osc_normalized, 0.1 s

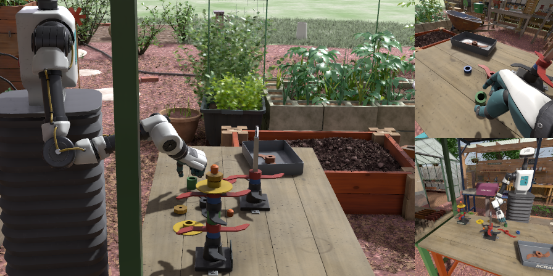R 429 -217 56, -6 50 -87, 99 12 0, 29, tips 15 16 125, 15 77 125, 6 43 74, -10 40 66, -22 39 59. Base. Camera 194 -2081 788, 15 94 -31, 99 -15 1

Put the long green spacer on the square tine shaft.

[0.006, 0.002, -0.045, 0.000, 0.000, 0.000, 0.40, 0.000, 0.000, 0.000, 0.000, 0.000, 0.000, 0.000, 0.000, 0.000, 0.000, 0.000, 0.000, 0.000, 0.000, 0.000, 0.000, 0.000, 0.000]
